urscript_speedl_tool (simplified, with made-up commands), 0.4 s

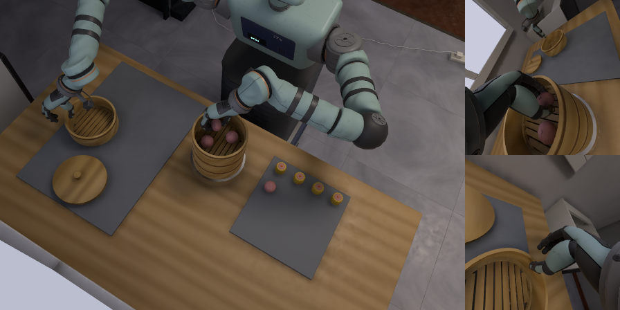R -420 1027 615, 0 100 0, -97 0 -26, 28, tips 13 19 105, 18 60 105, 3 60 105. L 24 950 562, 0 100 0, 98 0 21, 23, tips 13 -22 104, 18 -58 105, 3 -58 105. Base. Camera 1916, 6 89 44, 100 -7 0

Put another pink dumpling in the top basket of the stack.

right: speedl(in_tool([0.000, 0.000, 0.000, 0.00, 0.00, 0.00]), a=5)
right: rq_move(165)
right: set_thumb([0.000, 0.000, 0.000])
right: set_index([0.000, 0.000, 0.000])
right: set_middle([0.000, 0.000, 0.000])
left: speedl(in_tool([0.000, 0.000, 0.039, 0.00, 0.00, 0.00]), a=5)
left: rq_move(228)
left: set_thumb([0.000, 0.000, 0.000])
left: set_index([0.000, 0.000, 0.000])
left: set_middle([0.000, 0.000, 0.000])
set_base([0.000, 0.000, 0.000])
